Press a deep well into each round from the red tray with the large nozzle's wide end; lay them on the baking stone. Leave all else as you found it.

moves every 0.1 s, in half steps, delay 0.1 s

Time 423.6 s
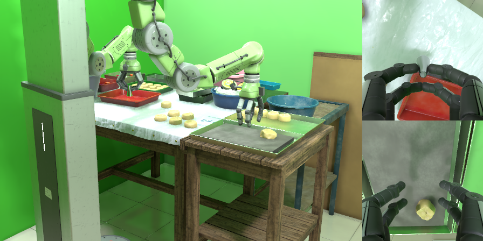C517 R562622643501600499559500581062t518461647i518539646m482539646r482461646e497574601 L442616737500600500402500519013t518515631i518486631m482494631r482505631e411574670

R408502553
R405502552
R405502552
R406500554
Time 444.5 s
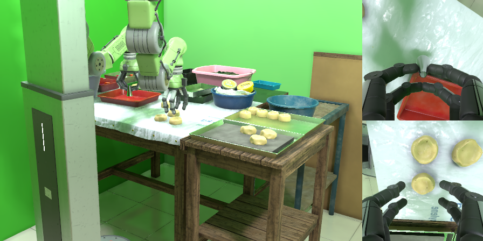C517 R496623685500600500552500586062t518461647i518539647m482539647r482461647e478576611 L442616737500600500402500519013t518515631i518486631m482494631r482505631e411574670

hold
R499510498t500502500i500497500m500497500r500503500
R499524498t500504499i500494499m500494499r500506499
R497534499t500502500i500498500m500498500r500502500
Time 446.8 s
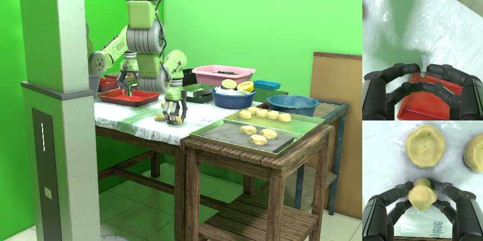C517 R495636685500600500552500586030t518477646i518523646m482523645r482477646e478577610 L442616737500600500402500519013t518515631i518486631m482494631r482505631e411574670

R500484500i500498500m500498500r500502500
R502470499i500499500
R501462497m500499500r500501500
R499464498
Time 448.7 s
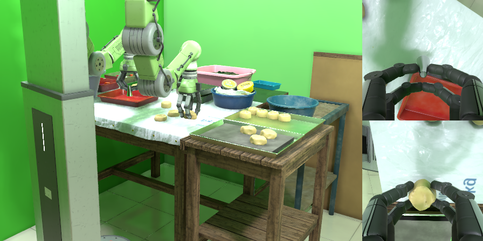C517 R514625666500600501554500584029t518477647i518523647m482523646r482477646e480579597 L442616737500600500402500519013t518515631i518486631m482494631r482505631e411574670

R577500416
R580500417499502498500
R580500417499504498500
R577500416
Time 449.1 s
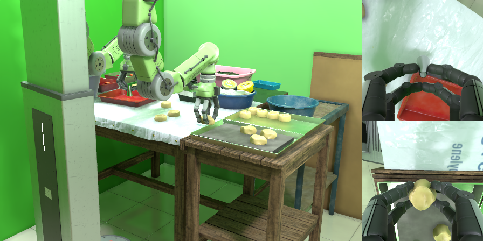C517 R533625646499600501556500583029t518477647i518523647m482523646r482477646e481580592 L442616737500600500402500519013t518515631i518486631m482494631r482505631e411574670

R576500419499502498500
R572500424499502498500
R559502438497504499500
R545506453
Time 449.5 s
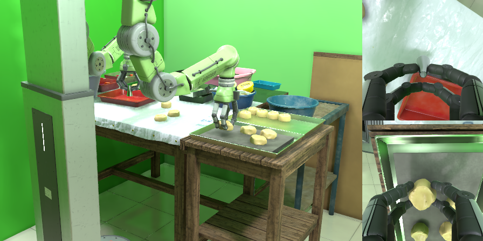C517 R548625630499600501558500581029t518477647i518523647m482523646r482477646e484579590 L442616737500600500402500519013t518515631i518486631m482494631r482505631e411574670

R533512464
R524516473r500501500
R514522483t500497500i500503500m500503500r500497500
R507526492t500490500i500510500m500510500r500490500
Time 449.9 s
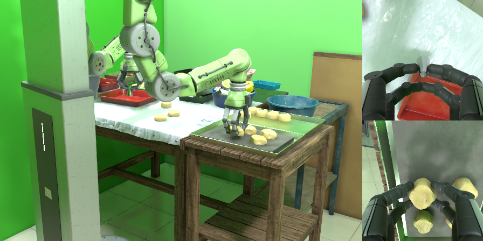C517 R553628625499600500558500581029t518477647i518523647m482523646r482477646e486579590 L442616737500600500402500519013t518515631i518486631m482494631r482505631e411574670

R501518497t500486500i500514500m500514500r500486500
Rt500488500i500513500m500512500r500488500
Ri500508500
hold
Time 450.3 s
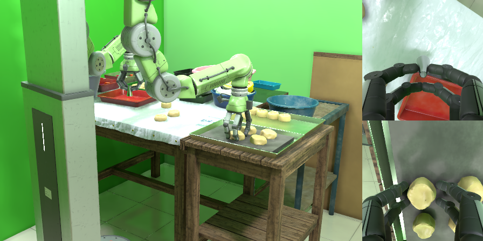C517 R553632624500600500558500581058t518463647i518537647m482537646r482463646e486580589 L442616737500600500402500519013t518515631i518486631m482494631r482505631e411574670

hold
hold
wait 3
R497482499t500499500i500501500m500501500r500498500
R496466502
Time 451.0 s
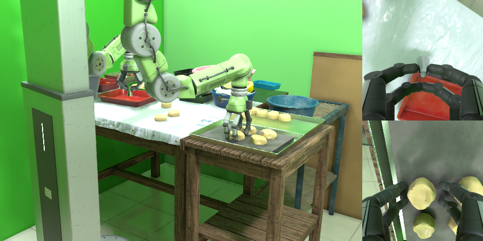C517 R553629625500600500559500581061t518462647i518538647m482538646r482462646e486579589 L442616737500600500402500519013t518515631i518486631m482494631r482505631e411574670

R493462508r500499500
R484468520
R468476545
R453484567500498500500
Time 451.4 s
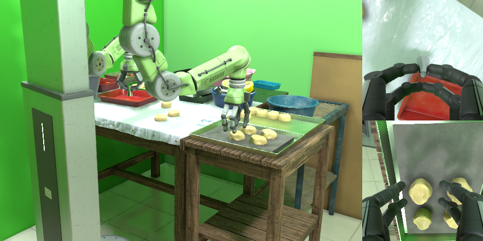C517 R550624630500600500559500581061t518461647i518539647m482538646r482461646e486578591 L442616737500600500402500519013t518515631i518486631m482494631r482505631e411574670

R444490581500496500500
R440494586500494500500
R437498589503494501500
R437500589503494501500
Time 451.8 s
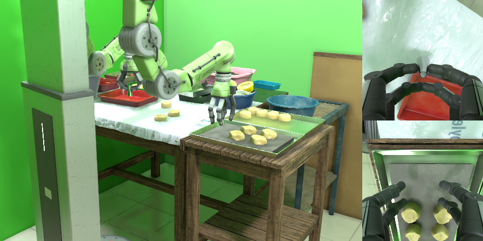C517 R537622648501600499555500583061t518461647i518539647m482538646r482461646e484578595 L442616737500600500402500519013t518515631i518486631m482494631r482505631e411574670

R437500589
R438500587501496502500
R438500587501496502500
R439500588503496501500
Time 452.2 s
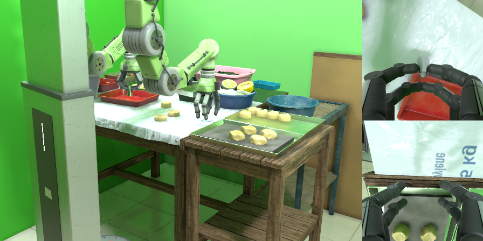C517 R524623667500600499553501585061t518461647i518539647m482538646r482461646e485577604 L442616737500600500402500519013t518515631i518486631m482494631r482505631e411574670

R439498588503496501500
R439498588503494501500
R439500588
R439500588503496501500
